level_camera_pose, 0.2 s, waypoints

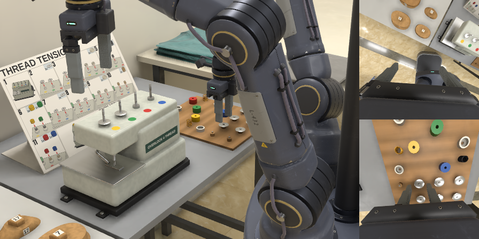R 106 757 1594, -1 100 0, 60 0 80, 40. L -166 378 983, 0 100 0, 28 0 96, 110. Base. Camera 808, -1 43 90, 100 3 0
R526689648499600500560500580040 L459594496500600500528500596110 B500500500

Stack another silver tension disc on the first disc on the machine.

R526693648
